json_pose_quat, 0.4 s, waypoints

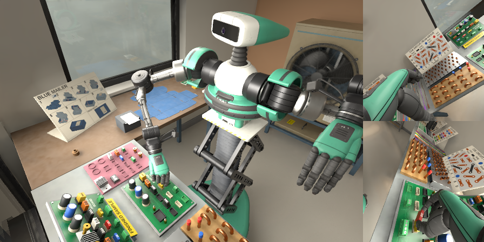R 431 -24 63, -1 -1 -100, 37 93 -2, 12, tips 15 29 125, 15 67 125, 7 44 69, -10 41 61, -21 41 55. L 297 420 394, 0 -1 -100, -100 0 0, 96, tips 15 12 123, 21 -106 124, 4 -106 125, -13 -107 122, -28 -104 102. Base. Camera 775 449 783, -56 -60 -57, -73 69 0
{"right": {"position": [0.431, -0.024, 0.063], "rotation": [0.004, -0.191, -0.982, 0.007], "gripper": 0.012, "thumb": [0.015, 0.029, 0.125], "index": [0.015, 0.067, 0.125], "middle": [0.007, 0.044, 0.069], "ring": [-0.010, 0.041, 0.061], "little": [-0.021, 0.041, 0.055]}, "left": {"position": [0.297, 0.420, 0.394], "rotation": [0.002, 0.708, -0.706, 0.002], "gripper": 0.096, "thumb": [0.015, 0.012, 0.123], "index": [0.021, -0.106, 0.124], "middle": [0.004, -0.106, 0.125], "ring": [-0.013, -0.107, 0.122], "little": [-0.028, -0.104, 0.102]}, "base": [0.000, 0.000, 0.000]}

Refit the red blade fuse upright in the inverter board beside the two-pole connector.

{"right": {"position": [0.437, 0.009, 0.061], "rotation": [0.004, -0.041, -0.999, 0.004], "gripper": 0.000, "thumb": [0.015, 0.033, 0.124], "index": [0.015, 0.062, 0.125]}}
